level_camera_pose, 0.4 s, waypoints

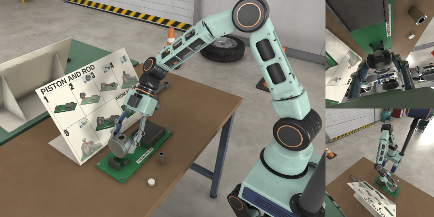R -135 638 655, -40 72 -57, 82 0 -58, 74. Base. Camera 728, 0 60 80, 100 -1 0
R466659414460572443582500442074 B500500500

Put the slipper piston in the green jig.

R466660414460572443582500442065
